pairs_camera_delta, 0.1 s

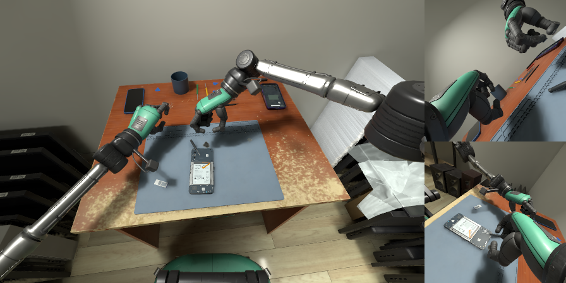R -11 -25 543, -4 82 57, -99 5 -14, 10, tips 17 29 106, 18 65 108, 6 43 74, -10 40 66, -22 39 60. L -159 -82 605, 24 -20 95, -37 89 28, 10, tips 17 -29 107, 18 -65 108, 7 -44 74, -10 -41 65, -21 -40 59. Base. Head 0 44. Camera 1258, 0 -60 -80

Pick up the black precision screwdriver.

R: position x=-17 y=+3 z=+11 rotation rx=+4.5 ry=-4.5 rz=-7.6 grip=+1 thumb thumb_x=+0 thumb_y=+0 thumb_z=+0 index index_x=+0 index_y=+0 index_z=+0 middle middle_x=+0 middle_y=+0 middle_z=+0 ring ring_x=+0 ring_y=+0 ring_z=+0 little little_x=+0 little_y=+0 little_z=+0 | L: position x=+0 y=+0 z=+0 rotation rx=-0.1 ry=+0.0 rz=+0.0 grip=-1 index index_x=+0 index_y=+0 index_z=+0 middle middle_x=+0 middle_y=+0 middle_z=+0 ring ring_x=+0 ring_y=+0 ring_z=+0 little little_x=+0 little_y=+0 little_z=+0 | base forward=+0 left=+0 turn_left=+0.0 | head pan=+0.1 tilt=+0.0
